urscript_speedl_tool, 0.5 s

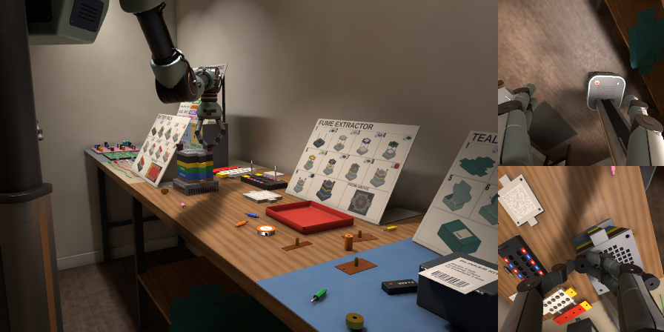R -142 169 1400, 0 100 0, -99 0 -12, 16, tips 0 -17 145, 12 16 146, -12 16 146. L -759 129 1278, 0 100 0, 99 0 -14, 126, tips 0 75 145, 12 -74 147, -12 -74 147. Base. Camera 350, 0 18 98, 100 0 0

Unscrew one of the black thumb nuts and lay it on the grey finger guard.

speedl(in_tool([-0.003, 0.004, 0.002, -0.01, 0.00, -1.69]), a=5) # right
rq_move(216) # right
set_thumb([0.000, -0.024, 0.008]) # right
set_index([0.000, 0.021, 0.005]) # right
set_middle([0.000, 0.023, 0.007]) # right
speedl(in_tool([0.000, 0.000, 0.000, 0.00, 0.00, 0.00]), a=5) # left
rq_move(0) # left
set_thumb([0.000, 0.000, 0.000]) # left
set_index([0.000, 0.000, 0.000]) # left
set_middle([0.000, 0.000, 0.000]) # left
set_base([0.000, 0.000, 0.000])
